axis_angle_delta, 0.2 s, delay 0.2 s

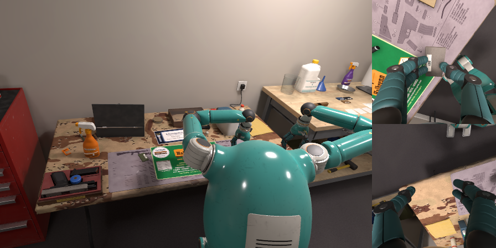R 371 -327 191, 0 0 -100, 0 100 0, 76, tips 0 -47 146, 12 46 147, -12 46 147. L 421 -52 105, 2 0 -100, -76 -64 -1, 22, tips 0 20 144, 12 -20 146, -12 -20 146. Base. Camera -628 358 943, 84 -7 -54, -2 -100 9

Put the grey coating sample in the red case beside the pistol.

right position: 0.0 0.1 0.0; rotation: -0.94 0.34 -0.02 0.1; gripper: 7.6; thumb: 0.0 0.0 0.0; index: 0.0 -0.1 0.1; middle: 0.0 0.0 0.0
left position: -1.4 10.0 0.3; rotation: 0.01 0.00 1.00 20.5; gripper: 0.8; thumb: 0.0 -1.7 -0.7; index: 0.0 1.4 -0.5; middle: 0.0 1.3 -0.4
base: 0.0 0.0 0.0
